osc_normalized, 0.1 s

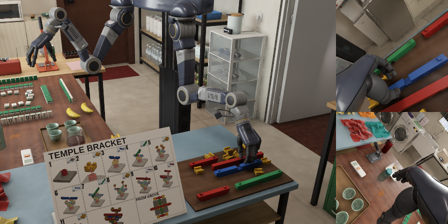R 521 -280 319, 0 0 -100, 100 0 0, 96, tips 15 -12 123, 21 106 124, 4 106 125, -13 107 122, -28 104 102. L 219 675 63, 0 0 -100, -38 -93 0, 27, tips 15 -26 124, 24 -68 125, 6 -68 126, -10 -40 66, -22 -39 60. Base. Camera 1340 1281 837, -67 -61 -42, -68 73 1

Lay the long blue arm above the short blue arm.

[0.000, 0.000, 0.000, 0.000, 0.000, 0.000, -1.00, 0.000, 0.000, 0.000, 0.000, 0.000, 0.000, 0.000, 0.000, 0.000, 0.000, 0.000, 0.000, 0.000, 0.000, 0.000, 0.000, -0.003, -0.031, 0.000, 0.000, 0.000, 0.43, 0.000, 0.000, 0.000, 0.000, 0.000, 0.000, 0.000, 0.000, 0.000, 0.000, 0.000, 0.000, 0.000, 0.000, 0.000, 0.000, 0.000, 0.000]
